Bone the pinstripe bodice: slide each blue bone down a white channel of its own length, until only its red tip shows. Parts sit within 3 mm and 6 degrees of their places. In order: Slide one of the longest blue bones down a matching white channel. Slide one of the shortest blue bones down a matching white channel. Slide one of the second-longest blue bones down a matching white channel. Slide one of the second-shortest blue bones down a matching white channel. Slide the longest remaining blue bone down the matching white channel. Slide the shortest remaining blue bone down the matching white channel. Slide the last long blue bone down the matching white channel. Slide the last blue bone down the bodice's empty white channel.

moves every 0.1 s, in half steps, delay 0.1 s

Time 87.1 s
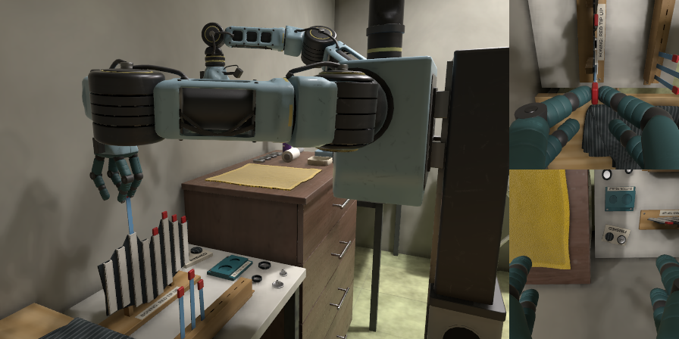C512 R470513531500600500454500411111t519434631i519566631m481566631r481434631e546467524 L426552437500600500589500454003t519510631i519491631m481478631r481523631e459503368

L504592497t500499500i500498500
L504564497i500498501
L504536499t500498500i500498501
L502516500t500497499
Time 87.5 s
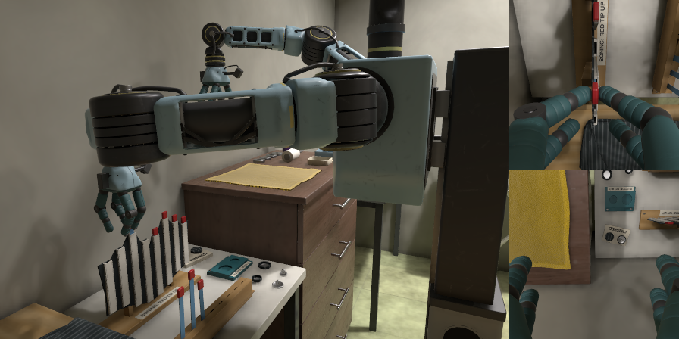C512 R470513531500600500454500411111t519434631i519566631m481566631r481434631e546467524 L426569437500600500589500454005t519510631i519490631m481478631r481523631e459510368

Li500501500
Lt500497498
hold
Li500502499
Lt500504500i500496499m500506500r500494500
L502496500t500516500i500485499m500499500r500499500
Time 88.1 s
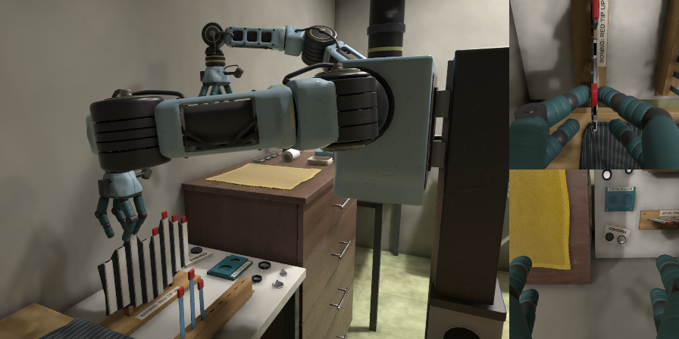C512 R470513531500600500454500411111t519434631i519566631m481566631r481434631e546467524 L426571437500600500589500454004t519509631i519490632m481478631r481523631e459511368

L502494500t500517500m500499500r500501500
L504472497t500510500i500491500
L507444496t500501500i500498500
L533436483
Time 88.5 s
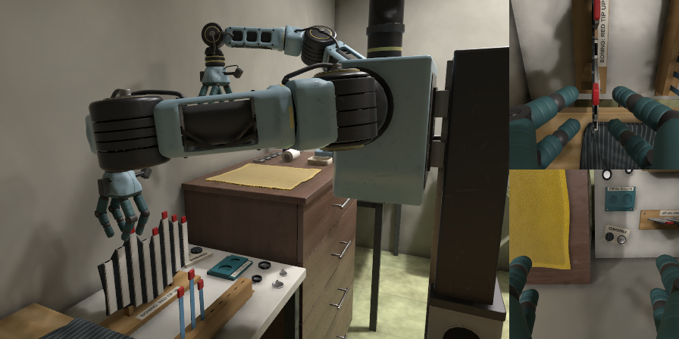C512 R470513531501600500454500411111t519434631i519566631m481566631r481434631e546467524 L426570437500600500589500454032t519525631i519477631m481478631r481522631e459511367

L569446468t500498500
L600474451
L617502441e518498419
L626524436
